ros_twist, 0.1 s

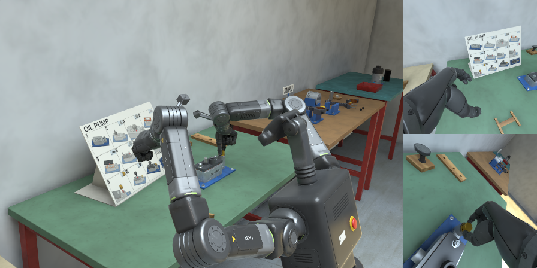R 574 -209 88, 0 0 -100, 19 -98 0, 8, tips 15 30 124, 16 62 125, 7 45 63, -10 42 57, -22 41 51. L 458 332 259, 8 -50 -86, -99 -17 1, 70, tips 15 -4 125, 24 -89 126, 6 -89 126, -10 -40 66, -22 -39 60. Base. Camera -258 1145 714, 54 -77 -33, -81 -58 5

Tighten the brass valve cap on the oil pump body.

right_twist: {linear: {x: 0.000, y: 0.000, z: 0.000}, angular: {x: 0.00, y: -0.01, z: -0.05}}
right_gripper: {position: 0.000}
right_thumb: {thumb_x: 0.000, thumb_y: 0.000, thumb_z: 0.000}
right_index: {index_x: 0.000, index_y: 0.000, index_z: 0.000}
right_middle: {middle_x: 0.000, middle_y: 0.000, middle_z: 0.000}
right_ring: {ring_x: 0.000, ring_y: 0.000, ring_z: 0.000}
right_little: {little_x: 0.000, little_y: 0.000, little_z: 0.000}
left_twist: {linear: {x: -0.004, y: -0.005, z: 0.003}, angular: {x: 0.00, y: 0.00, z: 0.00}}
left_gripper: {position: 0.070}
left_thumb: {thumb_x: 0.000, thumb_y: 0.000, thumb_z: 0.000}
left_index: {index_x: 0.000, index_y: 0.000, index_z: 0.000}
left_middle: {middle_x: 0.000, middle_y: 0.000, middle_z: 0.000}
left_ring: {ring_x: 0.000, ring_y: 0.000, ring_z: 0.000}
left_little: {little_x: 0.000, little_y: 0.000, little_z: 0.000}
cmd_vel: {linear: {x: 0.000, y: 0.000}, angular: {z: 0.00}}
